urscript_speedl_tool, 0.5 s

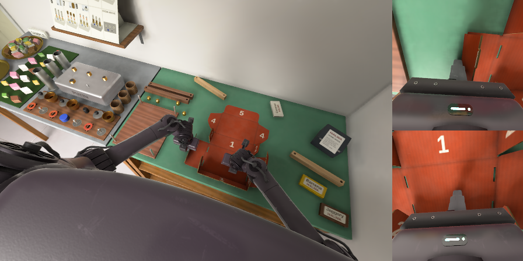R 171 823 296, 2 96 27, 93 8 -35, 0. L -42 822 381, 3 99 10, 94 1 -35, 0. Base. Camera 840, 0 86 51, 100 0 0

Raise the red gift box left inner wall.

speedl(in_tool([0.000, -0.001, 0.000, 0.00, 0.00, 0.00]), a=5) # right
rq_move(255) # right
speedl(in_tool([0.011, 0.054, -0.099, 0.00, 0.00, 0.00]), a=5) # left
rq_move(255) # left
set_base([0.000, 0.000, 0.002])
